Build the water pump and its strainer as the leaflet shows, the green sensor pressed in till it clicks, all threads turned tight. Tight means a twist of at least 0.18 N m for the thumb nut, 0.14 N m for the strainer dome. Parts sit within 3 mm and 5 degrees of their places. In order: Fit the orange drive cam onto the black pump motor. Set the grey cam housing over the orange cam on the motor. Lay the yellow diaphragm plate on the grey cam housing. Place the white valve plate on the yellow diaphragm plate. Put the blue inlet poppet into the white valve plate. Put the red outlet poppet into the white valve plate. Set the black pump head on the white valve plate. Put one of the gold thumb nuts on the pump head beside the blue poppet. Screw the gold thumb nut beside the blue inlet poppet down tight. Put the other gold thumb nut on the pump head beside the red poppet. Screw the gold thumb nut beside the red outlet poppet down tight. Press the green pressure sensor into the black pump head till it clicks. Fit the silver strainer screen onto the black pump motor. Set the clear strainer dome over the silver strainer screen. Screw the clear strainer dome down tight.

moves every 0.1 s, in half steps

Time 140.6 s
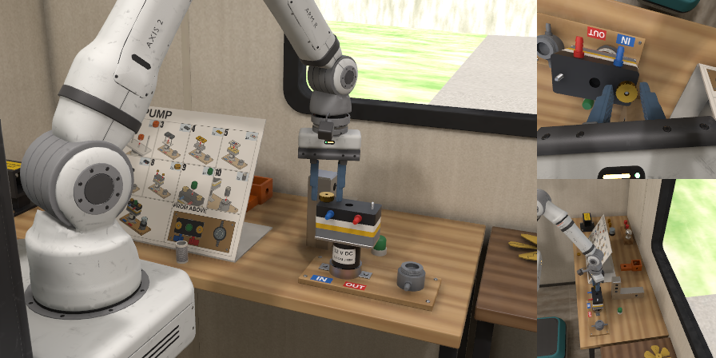C519 R529604519500600500400500499035e479481474

R500500500500390500500
R500500500500390500500
R500500500501390502500
R500500500501390502500
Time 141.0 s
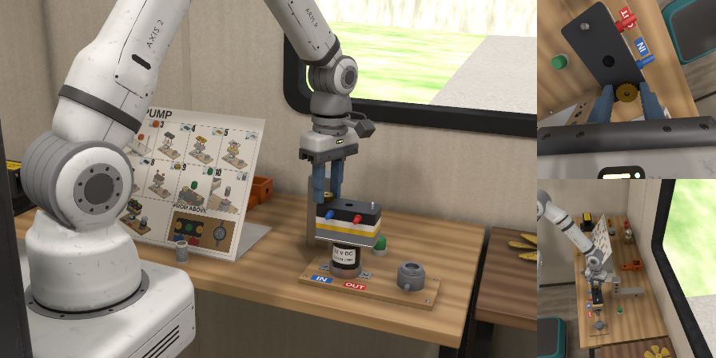C519 R529604519499600500433500426035e479481474

R499500498502398499480
R499500498502436499500
R500498500500478500500
hold
